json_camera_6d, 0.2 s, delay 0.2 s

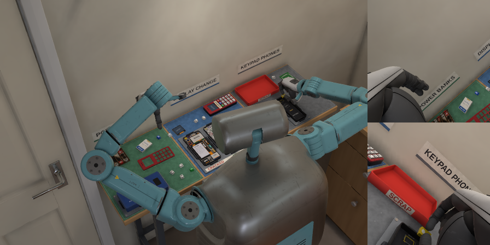R 443 -119 2120, -10 50 86, -46 -79 40, 2, tips 18 34 106, 19 57 108, 6 44 65. L -114 -24 1681, 4 67 74, 53 61 -58, 96, tips 15 12 123, 21 -106 124, 4 -106 125. Base. Camera 1551, -4 -67 -74
{"right": {"position": [0.443, -0.119, 2.120], "rotation": [-0.880, 0.360, -0.311, -0.465, -0.788, 0.404], "gripper": 0.002, "thumb": [0.018, 0.034, 0.106], "index": [0.019, 0.057, 0.108], "middle": [0.006, 0.044, 0.065]}, "left": {"position": [-0.114, -0.024, 1.681], "rotation": [0.844, -0.420, 0.332, 0.534, 0.614, -0.581], "gripper": 0.096, "thumb": [0.015, 0.012, 0.123], "index": [0.021, -0.106, 0.124], "middle": [0.004, -0.106, 0.125]}, "base": [0.000, 0.000, 0.000]}

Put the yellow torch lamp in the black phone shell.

{"right": {"position": [0.439, -0.115, 2.126], "rotation": [-0.853, 0.393, -0.342, -0.508, -0.772, 0.381], "gripper": 0.000, "thumb": [0.019, 0.037, 0.104], "index": [0.020, 0.053, 0.106], "middle": [0.006, 0.045, 0.065]}, "left": {"position": [-0.114, -0.024, 1.681], "rotation": [0.844, -0.420, 0.333, 0.534, 0.614, -0.581], "gripper": 0.096, "thumb": [0.015, 0.012, 0.123], "index": [0.021, -0.106, 0.124], "middle": [0.004, -0.106, 0.125]}, "base": [0.000, 0.000, 0.000]}
